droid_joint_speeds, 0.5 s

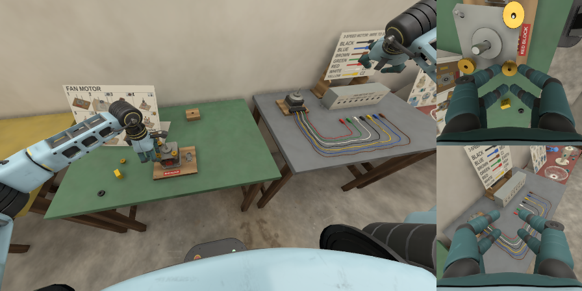R joints 102 82 -81 96 -136 86 -29, 523 -609 1239, 47 -67 -57, -82 -58 0, 28, tips 18 -22 131, 19 22 131, -19 22 131, -19 -23 131. L joints 70 44 -78 94 -105 89 -128, 500 196 940, 0 0 -100, -100 -6 0, 25, tips 19 21 131, 19 -20 131, -19 -9 127, -19 9 127. Torso joints 752. Base. Camera 127 -14 1445, 60 -10 -79, -17 -99 0

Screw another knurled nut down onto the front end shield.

[0.00, 0.00, 0.00, 0.00, 0.00, 0.00, 0.00, 0.75, 0.000, 0.000, 0.000, 0.000, 0.000, 0.000, 0.000, 0.000, 0.000, 0.000, 0.000, 0.000, -0.05, 0.01, 0.05, 0.06, -0.03, 0.03, 0.84, 0.75, 0.000, 0.000, 0.000, 0.000, -0.003, 0.001, 0.000, -0.021, 0.007, 0.000, 0.021, 0.007, 0.000, 0.000, 0.000, 0.000]
